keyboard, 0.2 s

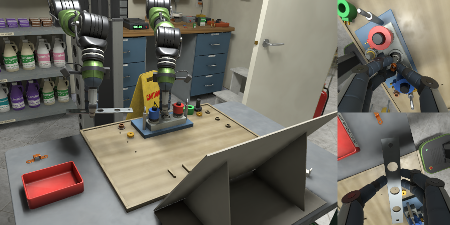R -202 384 744, -9 100 3, -26 -6 96, 22, tips 0 -20 144, 12 19 146, -12 19 147. L 16 430 880, 3 99 12, 0 12 -99, 0, tips 0 11 145, 12 -9 147, -12 -2 144. Base. Camera 523, 3 45 89, 100 -7 0

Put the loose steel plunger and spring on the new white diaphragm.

R> x15 L> f7
